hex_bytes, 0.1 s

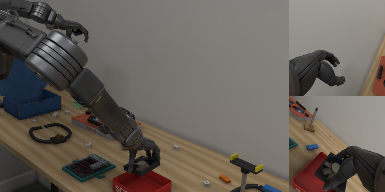R 6 529 963, 2 99 13, 67 -11 74, 77, tips 13 -9 104, 17 82 106, 3 80 105, -10 79 102, -23 78 91. L -271 267 1539, 32 91 25, -88 38 -28, 37, tips 12 -15 104, 20 -64 105, 5 -64 106, -8 -34 56, -18 -33 50. Base. Camera 629, 1 31 95, 100 -3 0

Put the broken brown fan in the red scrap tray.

8007F986D81D8717FB3AC800800800800800800800800800800800800800800800800800800800800800887800800800800800800800800800800800800800800800800800800
